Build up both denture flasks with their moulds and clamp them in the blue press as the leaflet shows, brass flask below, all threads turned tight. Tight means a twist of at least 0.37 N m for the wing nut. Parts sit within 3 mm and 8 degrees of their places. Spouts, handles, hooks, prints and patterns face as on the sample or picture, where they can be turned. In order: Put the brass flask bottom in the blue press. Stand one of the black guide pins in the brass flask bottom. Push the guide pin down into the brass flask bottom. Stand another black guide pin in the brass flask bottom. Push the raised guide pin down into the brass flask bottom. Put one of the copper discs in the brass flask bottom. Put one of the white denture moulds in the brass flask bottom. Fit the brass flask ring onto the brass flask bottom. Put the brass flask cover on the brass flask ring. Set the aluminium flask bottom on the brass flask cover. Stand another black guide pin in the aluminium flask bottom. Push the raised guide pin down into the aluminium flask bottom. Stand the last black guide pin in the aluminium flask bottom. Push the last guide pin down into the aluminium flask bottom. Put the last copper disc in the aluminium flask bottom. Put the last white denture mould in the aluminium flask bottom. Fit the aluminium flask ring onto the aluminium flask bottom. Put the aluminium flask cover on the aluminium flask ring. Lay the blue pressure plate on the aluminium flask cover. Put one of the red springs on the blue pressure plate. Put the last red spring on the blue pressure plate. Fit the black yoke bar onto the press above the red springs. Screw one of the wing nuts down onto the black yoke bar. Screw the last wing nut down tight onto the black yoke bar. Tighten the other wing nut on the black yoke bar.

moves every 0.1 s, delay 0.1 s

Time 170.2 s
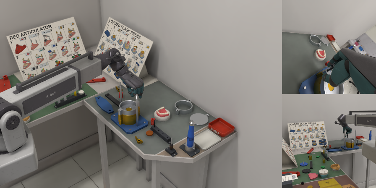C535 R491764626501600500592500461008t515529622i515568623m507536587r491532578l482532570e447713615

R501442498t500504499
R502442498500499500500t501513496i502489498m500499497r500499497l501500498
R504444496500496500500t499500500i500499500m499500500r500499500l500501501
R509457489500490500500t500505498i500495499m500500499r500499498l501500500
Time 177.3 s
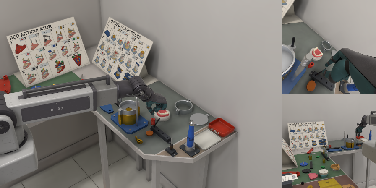C535 R513767596500600501580500560000t520539622i523564623m506537587r491531579l482532571e470718567

R500466500i498493498
R501487500i499496499
Ri499497500
R501501500
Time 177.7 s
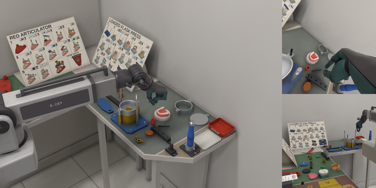C535 R513755596500600501580500560000t518539622i521556621m506537587r491531579l482532571e470706567

R501500500i500499500
Ri500501500
hold
hold
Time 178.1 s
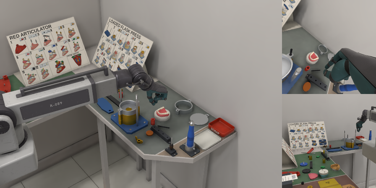C535 R513755596500600501580500560000t518539622i521555621m506537587r491531579l482532571e471706567

hold
Rt500495501i500507501
Rt499480503i499523502
Rt498464503i497538500
Rt498461500i496538496
Rt499469497i496526495
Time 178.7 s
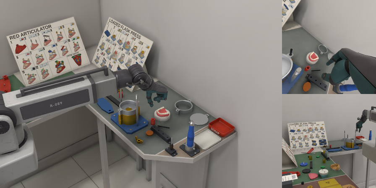C535 R513755596500600501580500560022t517521625i520578624m506537587r491531579l482532571e471706567

Rt499483496
hold
hold
R503505501501497500500t500501500i500498501
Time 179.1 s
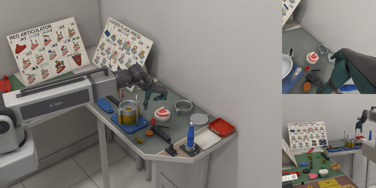C535 R513755596500600501580500560064t515491622i516603619m506537587r491531579l482532571e471706567

R506510502502494501500t500505500i500495501
R510515503502490502500t500508500i499492502
R513519504503486503500t500510500i499491502
R515523504503484503500t500510499i499492502
